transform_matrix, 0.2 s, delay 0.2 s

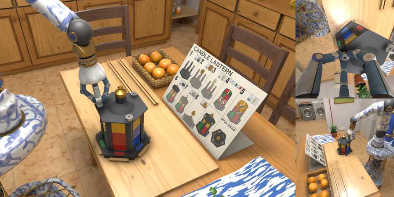R 307 -247 206, 7 -13 -99, 44 -88 14, 17, tips 0 -15 143, 14 8 144, -18 7 146. Base. Camera -148 -806 763, 63 48 -61, 62 -78 3
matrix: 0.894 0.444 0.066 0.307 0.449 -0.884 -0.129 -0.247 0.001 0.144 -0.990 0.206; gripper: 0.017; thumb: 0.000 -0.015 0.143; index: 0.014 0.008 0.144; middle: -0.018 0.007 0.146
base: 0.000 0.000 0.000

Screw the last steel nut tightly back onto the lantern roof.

matrix: 0.906 -0.418 0.069 0.306 -0.407 -0.903 -0.137 -0.252 0.120 0.096 -0.988 0.207; gripper: 0.002; thumb: 0.000 0.006 0.131; index: -0.013 -0.007 0.124; middle: 0.014 -0.008 0.123
base: 0.000 0.000 -0.001
